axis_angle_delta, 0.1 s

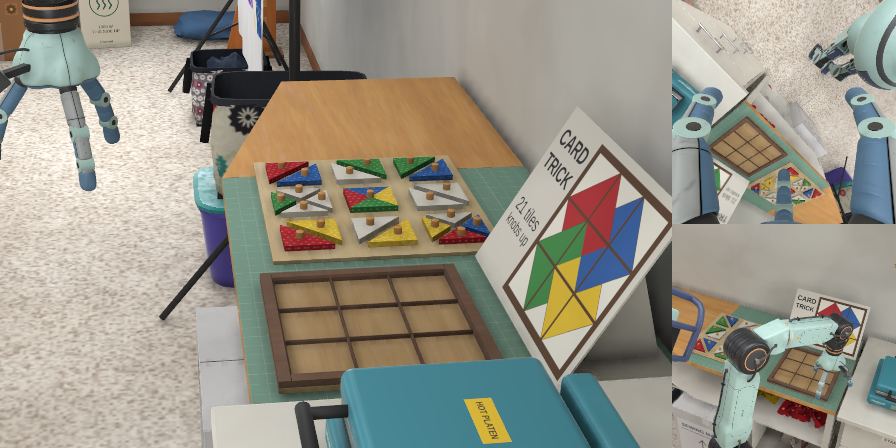R 248 -322 369, 0 0 -100, 0 100 0, 142, tips 0 -82 147, 71 41 147, -71 41 147. Base. Camera -86 -1511 842, 46 78 -42, 87 -50 2

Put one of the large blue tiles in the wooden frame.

position: 0.3 0.2 0.0; rotation: -0.56 0.83 0.01 0.2
base: 2.7 0.9 -2.4
